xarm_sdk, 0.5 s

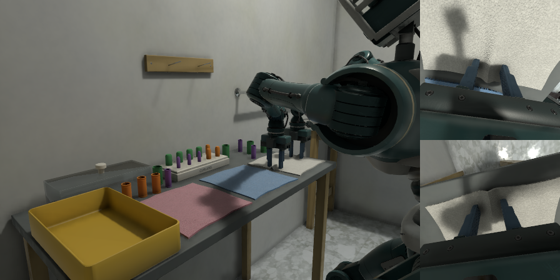R 474 -325 15, 0 -1 -100, -100 -6 0, 39. L 461 -134 16, 0 0 -100, -100 -6 0, 39. Base. Camera -150 817 345, 71 -68 -20, -70 -72 -2
right.set_servo_cartesian([474.5, -324.6, 15.5, -179.8, -0.7, -86.8])
right.set_gripper_position(300)
left.set_servo_cartesian([461.1, -133.7, 15.7, 179.8, 0.0, -86.7])
left.set_gripper_position(303)
base.move(0.0, 0.0, 0.0)

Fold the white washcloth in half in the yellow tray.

right.set_servo_cartesian([473.7, -325.4, 11.8, -180.3, -0.5, -86.8])
right.set_gripper_position(254)
left.set_servo_cartesian([460.5, -133.9, 12.6, 179.6, 0.3, -86.7])
left.set_gripper_position(249)
base.move(-0.2, 0.0, 0.0)
